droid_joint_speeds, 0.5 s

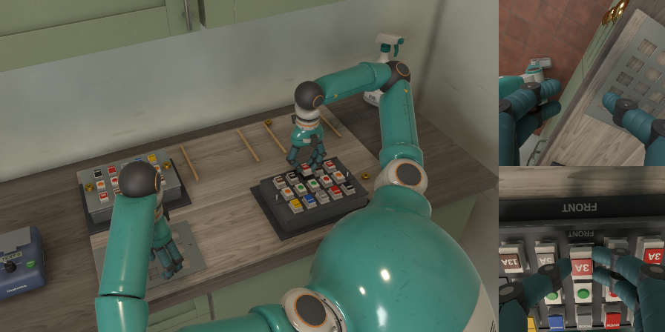R joints 136 89 -74 131 -57 98 13, 351 -218 1012, 0 -2 -100, -49 -87 2, 17, tips 0 -17 145, 12 17 146, -12 17 146. L joints 137 94 -68 112 -57 113 52, 394 294 1092, 1 0 -100, 100 -8 1, 41, tips 0 29 146, 12 -28 147, -12 -29 146. Torso joints 367. Base. Camera -132 641 1880, 47 -59 -66, -80 -60 -3

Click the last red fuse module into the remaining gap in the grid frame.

[-0.02, 0.01, -0.01, 0.02, -0.02, -0.02, 0.00, 0.98, 0.000, 0.006, -0.005, 0.000, -0.007, -0.003, 0.000, -0.006, -0.003, 0.00, 0.00, 0.00, 0.00, 0.00, 0.00, 0.00, 0.68, 0.000, 0.000, 0.000, 0.000, 0.000, 0.000, 0.000, 0.000, 0.000, 0.000, 0.000, 0.000, 0.000]
